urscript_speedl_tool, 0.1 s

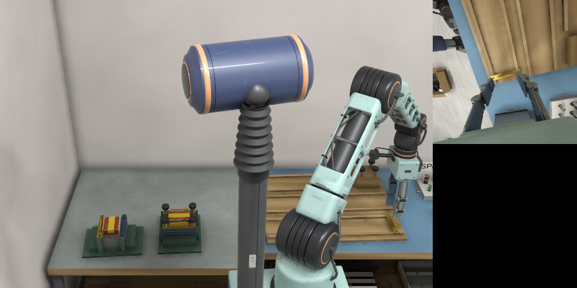R 515 1086 1432, -2 100 -1, -4 1 100, 60. Base. Camera 1170, 0 52 85, 100 1 0

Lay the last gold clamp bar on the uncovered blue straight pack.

speedl(in_tool([0.000, 0.000, 0.013, 0.00, 0.00, 0.00]), a=5)
rq_move(144)
set_base([0.000, 0.000, 0.00])
